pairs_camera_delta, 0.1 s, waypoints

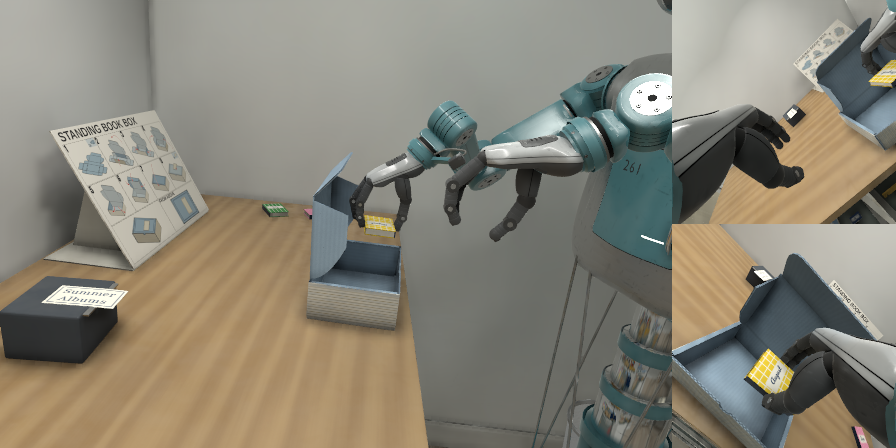R 82 -4 943, -13 94 30, -99 -12 -3, 51, tips 15 13 124, 20 79 125, 5 79 125. L 180 -3 633, -39 86 34, 91 41 -1, 42, tips 15 -18 124, 21 -76 125, 4 -75 126. Base. Camera 439, 8 -94 -32

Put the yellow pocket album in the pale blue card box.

R: position x=-14 y=+65 z=+2 rotation rx=+0.2 ry=+7.1 rz=-0.4 grip=-14 thumb thumb_x=+1 thumb_y=+17 thumb_z=-2 index index_x=-1 index_y=-11 index_z=-2 middle middle_x=+0 middle_y=-5 middle_z=-1 | L: position x=+0 y=+1 z=+0 rotation rx=-0.2 ry=-0.5 rz=+0.5 grip=+1 thumb thumb_x=+0 thumb_y=+1 thumb_z=+0 index index_x=+0 index_y=-1 index_z=+0 middle middle_x=+0 middle_y=+0 middle_z=+0 | base forward=+0 left=+0 turn_left=+0.0
